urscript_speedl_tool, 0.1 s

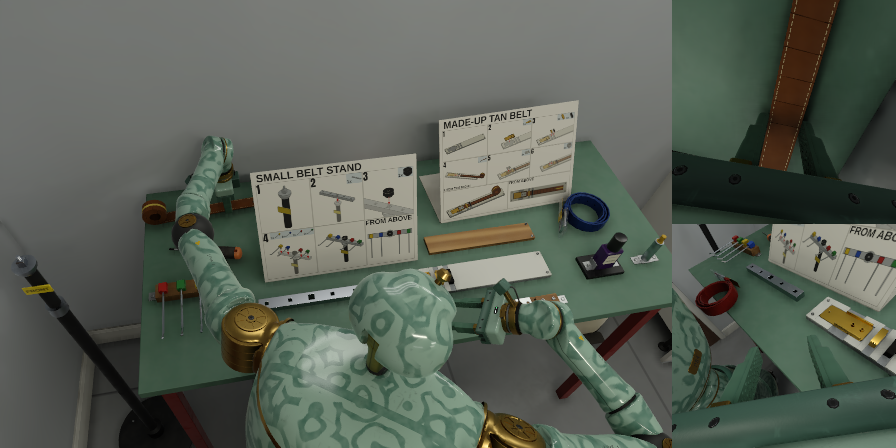R 293 1047 569, -78 53 34, 40 0 92, 52. L -286 1168 987, -1 100 0, -24 0 97, 35. Base. Camera 1188, 2 79 62, 100 -3 0

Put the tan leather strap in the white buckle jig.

speedl(in_tool([0.000, 0.000, 0.000, 0.00, 0.00, 0.00]), a=5) # right
rq_move(134) # right
speedl(in_tool([0.027, -0.010, -0.140, -0.09, -0.01, -0.01]), a=5) # left
rq_move(197) # left
set_base([0.000, 0.000, 0.00])
